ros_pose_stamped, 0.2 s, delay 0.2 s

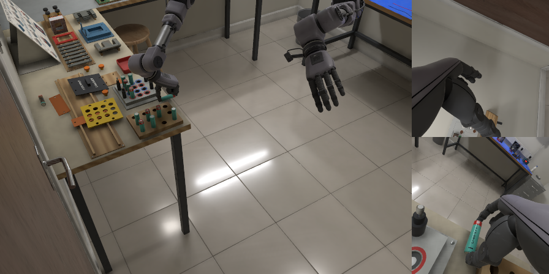R 231 -280 823, 1 -1 -100, -70 71 -2, 41, tips 14 7 125, 24 82 126, 5 45 63, -12 42 56, -28 40 50. L 480 332 1126, 34 53 -78, -92 2 -39, 96, tips 15 12 123, 26 -105 124, 5 -106 125, -16 -106 122, -40 -102 103. Base. Camera 1366 306 1778, -68 -25 -69, -33 94 -2
right_pose: {position: {x: 0.2309, y: -0.2797, z: 0.8230}, orientation: {x: -0.378, y: 0.926, z: -0.009, w: 0.002}}
right_gripper: {position: 0.0411}
right_thumb: {thumb_x: 0.0142, thumb_y: 0.0072, thumb_z: 0.1248}
right_index: {index_x: 0.0236, index_y: 0.0818, index_z: 0.1258}
right_middle: {middle_x: 0.0050, middle_y: 0.0448, middle_z: 0.0628}
right_ring: {ring_x: -0.0117, ring_y: 0.0423, ring_z: 0.0560}
right_little: {little_x: -0.0277, little_y: 0.0401, little_z: 0.0504}
left_pose: {position: {x: 0.4804, y: 0.3321, z: 1.1262}, orientation: {x: -0.697, y: 0.635, z: 0.056, w: 0.328}}
left_gripper: {position: 0.0960}
left_thumb: {thumb_x: 0.0150, thumb_y: 0.0120, thumb_z: 0.1231}
left_index: {index_x: 0.0259, index_y: -0.1054, index_z: 0.1244}
left_middle: {middle_x: 0.0050, middle_y: -0.1062, middle_z: 0.1253}
left_ring: {ring_x: -0.0161, ring_y: -0.1063, ring_z: 0.1217}
left_little: {little_x: -0.0397, little_y: -0.1020, little_z: 0.1032}
base: {forward: 0.0000, left: 0.0000, turn_left: 0.000}

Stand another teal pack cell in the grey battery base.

right_pose: {position: {x: 0.2298, y: -0.2782, z: 0.8163}, orientation: {x: -0.374, y: 0.927, z: -0.003, w: 0.002}}
right_gripper: {position: 0.0256}
right_thumb: {thumb_x: 0.0156, thumb_y: 0.0189, thumb_z: 0.1246}
right_index: {index_x: 0.0227, index_y: 0.0711, index_z: 0.1248}
right_middle: {middle_x: 0.0050, middle_y: 0.0448, middle_z: 0.0627}
right_ring: {ring_x: -0.0115, ring_y: 0.0415, ring_z: 0.0567}
right_little: {little_x: -0.0274, little_y: 0.0398, little_z: 0.0506}
left_pose: {position: {x: 0.4805, y: 0.3324, z: 1.1264}, orientation: {x: -0.697, y: 0.635, z: 0.056, w: 0.328}}
base: {forward: 0.0001, left: 0.0001, turn_left: 0.000}
